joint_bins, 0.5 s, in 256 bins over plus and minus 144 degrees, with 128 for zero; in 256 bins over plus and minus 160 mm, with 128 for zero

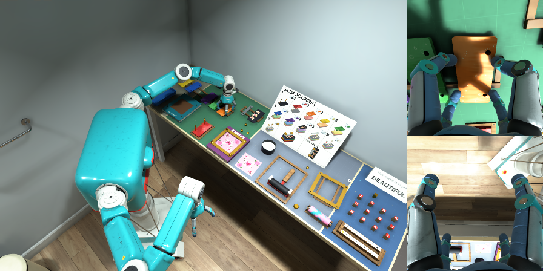R joints 90 84 -56 123 115 -101 -27, 352 -300 248, 1 0 -100, 0 100 0, 126, tips 0 -73 123, 72 0 123, 0 72 123, -72 0 123. L joints 91 61 -119 52 -53 66 -8, 568 500 24, 0 1 -100, 99 -10 -1, 69, tips 0 40 123, 44 0 123, 0 -43 124, -42 0 123. Torso joints 368. Base. Camera 379 -676 1194, 2 63 -77, 100 -4 -1

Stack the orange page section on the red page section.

128 128 128 128 128 128 128 255 128 128 128 128 128 128 128 128 128 128 128 128 130 130 129 130 127 130 123 109 128 110 121 104 128 117 128 152 117 152 128 117 128 128 128 128
